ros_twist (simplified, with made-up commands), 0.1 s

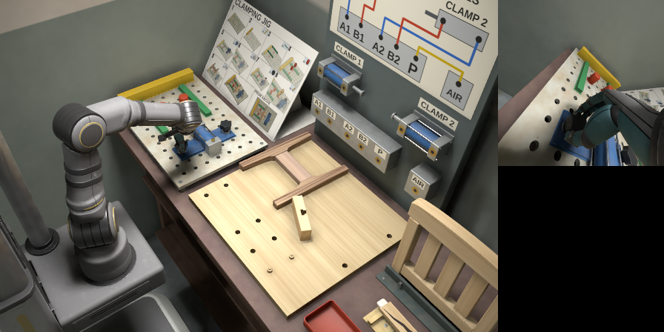R 398 194 71, 0 -1 -100, 25 97 -1, 30, tips 13 17 104, 18 59 105, 3 60 105. Base. Camera -52 -812 1078, 40 58 -71, 82 -57 0

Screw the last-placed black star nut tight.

twist: {linear: {x: 0.000, y: 0.000, z: 0.000}, angular: {x: 0.04, y: -0.05, z: -1.34}}
gripper: {position: 0.014}
thumb: {thumb_x: 0.000, thumb_y: 0.000, thumb_z: 0.000}
index: {index_x: 0.000, index_y: 0.000, index_z: 0.000}
middle: {middle_x: 0.000, middle_y: 0.000, middle_z: 0.000}
cmd_vel: {linear: {x: 0.000, y: 0.000}, angular: {z: 0.00}}
